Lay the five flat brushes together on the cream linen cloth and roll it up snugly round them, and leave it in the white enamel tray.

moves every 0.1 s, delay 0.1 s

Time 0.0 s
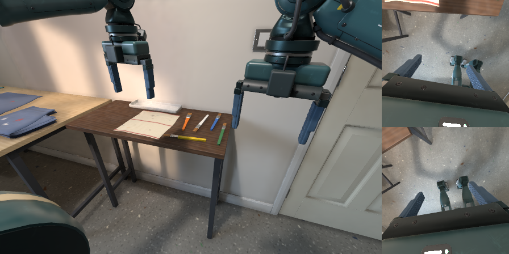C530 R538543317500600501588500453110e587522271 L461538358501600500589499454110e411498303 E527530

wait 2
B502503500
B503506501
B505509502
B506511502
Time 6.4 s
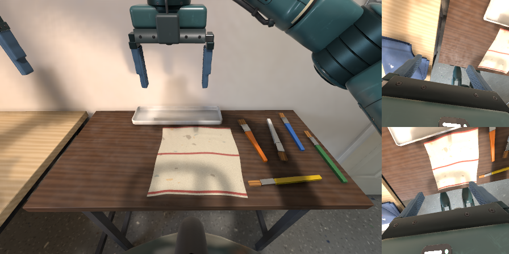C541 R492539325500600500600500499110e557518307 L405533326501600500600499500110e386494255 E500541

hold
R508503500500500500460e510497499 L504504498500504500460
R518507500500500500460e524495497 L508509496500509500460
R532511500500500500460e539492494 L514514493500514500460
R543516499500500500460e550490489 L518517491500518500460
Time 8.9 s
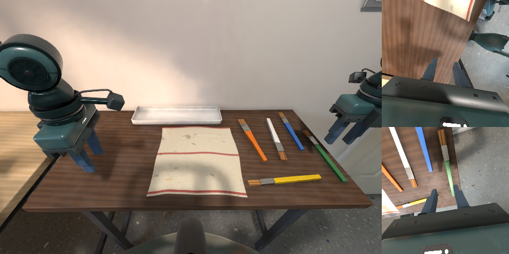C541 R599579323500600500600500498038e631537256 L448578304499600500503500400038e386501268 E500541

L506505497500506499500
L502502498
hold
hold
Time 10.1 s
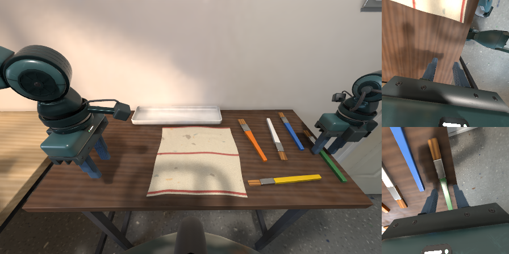C541 R602599330500600500600500497038e630541260 L450579303500600500498500400038e387501269 E500541

R500507500
hold
hold
R500503500499500500462
R500498500499501500500
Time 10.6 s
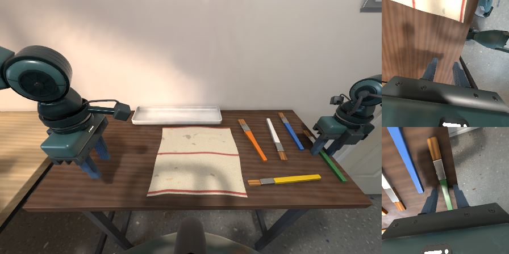C541 R602599330500600500600500497034e630541260 L450579303500600500498500400038e387501269 E500541

R500492500500503500500
R500484500500505500500
R496476499500510500500
R489473499500514500500
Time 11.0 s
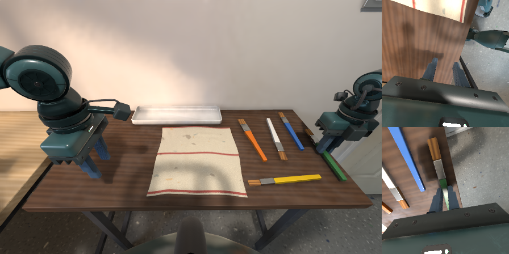C541 R602593330500600500599500489013e630540260 L450579303500600500498500400038e387501268 E500541

R476480498500517500500e497492507
R466490498500518500500e495491511
R460498496500519500500e494495514
R458500496500519500500e492497517
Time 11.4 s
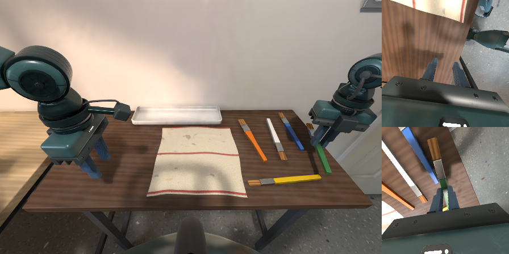C541 R589588329500600500593500464013e628537264 L450579303500600500498500400038e387501268 E500541

R457501496500519500500
R456502496500518500500
R456501496500518501500
R457501496500519501500
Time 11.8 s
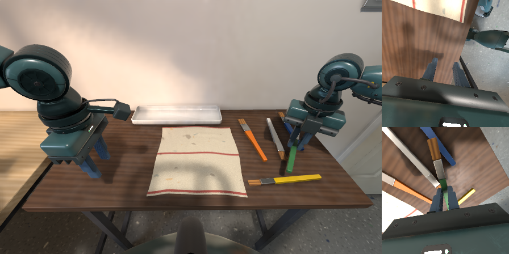C541 R571588327500600500580500440013e623536274 L450579303500600500498500400038e387501268 E500541

R458501496500519500500
R457502496500518500500
R457501496500518500500
R457501496500519501500e475494526
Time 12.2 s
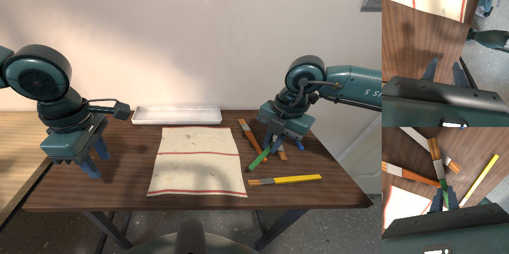C541 R552589325501600500562500421013e615534284 L450579303500600500498500400038e387501268 E500541

R457501496500519501500e474494525
R458501497500519500500e473495524
R457502496500519500500e470496524
R457501496500518500500
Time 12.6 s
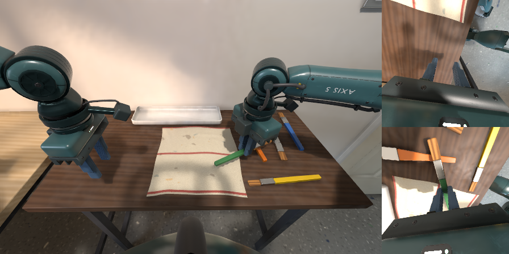C541 R534590324500600500537500407013e603532295 L450579303500600500498500400038e387501269 E500541

R458501496500518500500
R458501497500518500500
R458501496500518501500
R460501496500517501500
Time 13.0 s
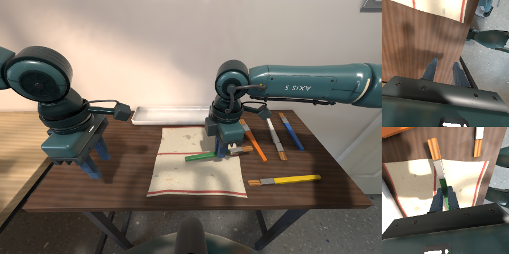C541 R516590322500600500512500401013e588532304 L450579303500600500498500400038e387501269 E500541

R470501498500513500500
R481501499500509500500
R491500499
hold
